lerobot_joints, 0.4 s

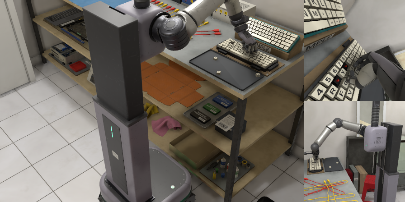R joints 113 0 17 71 -58 -68 138, 555 -176 29, 0 0 -100, -8 -100 0, 5, tips 14 26 90, 15 52 91, 6 36 61, -8 34 54. Torso joints 791. Base. Camera -784 -1043 976, 50 60 -62, 75 -66 -4
{"j1.pos": 112.8, "j2.pos": 0.5, "j3.pos": 16.6, "j4.pos": 71.5, "j5.pos": -57.7, "j6.pos": -67.9, "j7.pos": 137.8, "grip.pos": 7, "thumb_x.pos": 14.1, "thumb_y.pos": 26.4, "thumb_z.pos": 90.2, "index_x.pos": 14.9, "index_y.pos": 52.4, "index_z.pos": 91.0, "middle_x.pos": 5.6, "middle_y.pos": 36.5, "middle_z.pos": 60.6, "ring_x.pos": -8.2, "ring_y.pos": 33.7, "ring_z.pos": 54.3, "t1.pos": 790.9, "forward.pos": 0.0, "left.pos": 0.0, "turn_left.pos": 0.0}

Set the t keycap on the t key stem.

{"j1.pos": 119.2, "j2.pos": 7.1, "j3.pos": 14.1, "j4.pos": 81.0, "j5.pos": -55.5, "j6.pos": -68.9, "j7.pos": 144.8, "grip.pos": 14, "thumb_x.pos": 14.1, "thumb_y.pos": 22.8, "thumb_z.pos": 90.6, "index_x.pos": 13.6, "index_y.pos": 56.0, "index_z.pos": 91.5, "middle_x.pos": 5.6, "middle_y.pos": 36.5, "middle_z.pos": 62.0, "ring_x.pos": -8.2, "ring_y.pos": 33.8, "ring_z.pos": 55.4, "t1.pos": 791.6, "forward.pos": 0.0, "left.pos": 0.0, "turn_left.pos": 0.0}
